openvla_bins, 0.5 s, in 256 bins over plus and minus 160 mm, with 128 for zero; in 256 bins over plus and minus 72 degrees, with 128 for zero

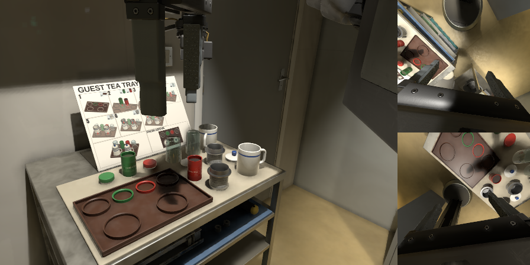R -19 -88 584, -3 97 26, -6 -26 96, 110. L -23 -47 268, -2 93 36, -24 35 -91, 110. Base. Camera 442, 2 -93 -36

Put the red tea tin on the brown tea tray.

117 147 163 127 209 151 255 128 128 128 128 128 128 255 128 128 128
